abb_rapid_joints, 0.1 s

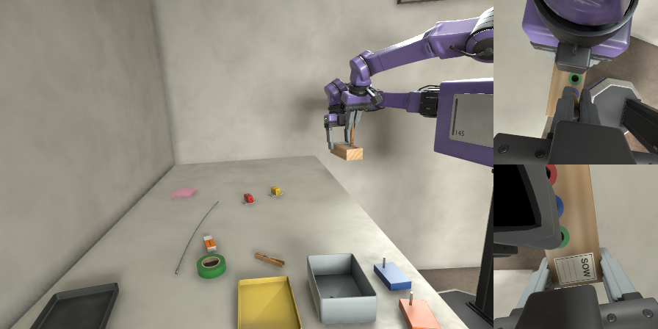R joints 95 78 97 120 -39 -113 -10, 422 -288 133, 1 18 -98, 100 0 1, 59. L joints 131 -11 70 72 -15 -72 -1, 409 -223 218, 0 -35 -94, -100 1 0, 11. Torso joints 653. Base. Camera 902 734 378, -11 -96 -26, -99 13 -8
T_ROB_R: MoveAbsJ [95.2,78.4,96.5,119.9,-38.9,-112.8,-10.2], vmax, fine, tool0;
T_ROB_R: g_MoveTo 59.5;
T_ROB_L: MoveAbsJ [131.4,-11.5,70.1,71.9,-14.9,-72.2,-0.9], vmax, fine, tool0;
T_ROB_L: g_MoveTo 10.8;
Set_torso [653.0];
Set_base [0.0,0.0,0.0];

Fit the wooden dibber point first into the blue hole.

T_ROB_R: MoveAbsJ [95.2,78.5,96.6,119.9,-38.7,-112.7,-10.4], vmax, fine, tool0;
T_ROB_R: g_MoveTo 49.5;
T_ROB_L: MoveAbsJ [131.3,-11.5,70.1,71.9,-14.9,-72.2,-0.9], vmax, fine, tool0;
T_ROB_L: g_MoveTo 33.8;
